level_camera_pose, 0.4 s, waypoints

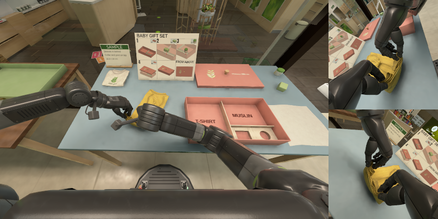R -98 470 254, -6 100 -3, -31 1 95, 0, tips 14 39 125, 22 51 126, 4 55 125, -13 47 122, -27 49 109. L -191 471 289, 3 100 -7, -85 -1 -53, 0, tips 13 -41 125, 17 -57 126, 5 -55 125, -13 -49 121, -28 -51 110. Base. Head 0 52. Camera 562, 0 82 57, 100 0 0
R476618314494600497469501595000t500500500i500500500m500500500r500500500l500500500 L452618322503600493415499447000t500500500i500500500m500500500r500500500l500500500 B500500500 E500500

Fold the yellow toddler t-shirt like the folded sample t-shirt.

R480612324492600494469504595000t505535483i497480491m500492496 L457612333502599490415496447000t506467483i503519492m500508496l500499500
